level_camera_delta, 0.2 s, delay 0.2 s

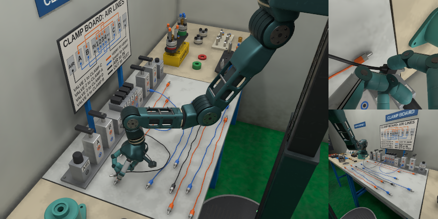R -159 903 709, -46 82 -34, -79 -55 -26, 23, tips 0 28 103, 14 8 138, -13 8 135. Base. Camera 973, 0 64 77, 100 0 0

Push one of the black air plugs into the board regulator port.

R460468506492534493485t500500500i490494494m508495494 B500500500
